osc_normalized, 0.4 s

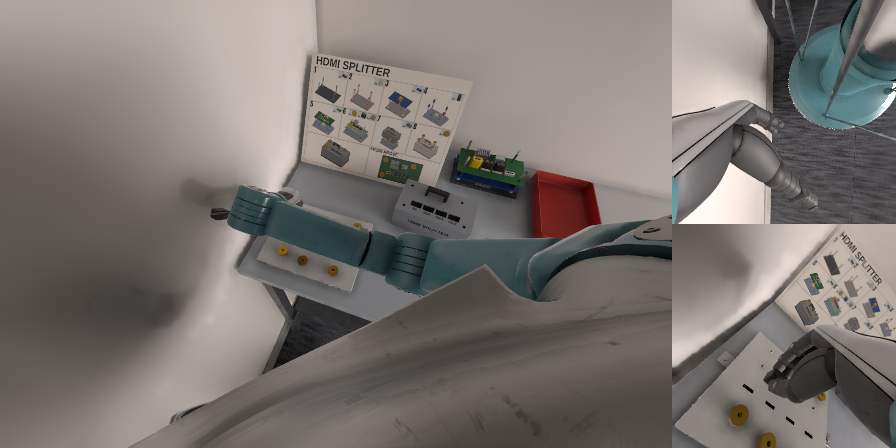R 464 -81 933, 0 1 -100, 71 -70 0, 11, tips 15 33 124, 22 59 126, 4 60 126. L -22 257 644, -71 0 -70, -70 3 71, 96, tips 15 12 123, 21 -106 124, 4 -106 125. Base. Head -26 57. Camera 94 -30 1480, 49 -23 -84, -43 -90 0

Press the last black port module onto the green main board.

[-0.081, -0.498, 0.255, 0.000, 0.000, 0.000, 1.00, 0.000, 0.000, 0.000, 0.000, 0.000, 0.000, 0.000, 0.000, 0.000, 0.000, 0.000, 0.000, 0.000, 0.000, 0.000, -1.00, 0.000, 0.000, 0.000, 0.000, 0.000, 0.000, 0.000, 0.000, 0.000, 0.000, 0.000, 0.000, 0.000, 0.000]
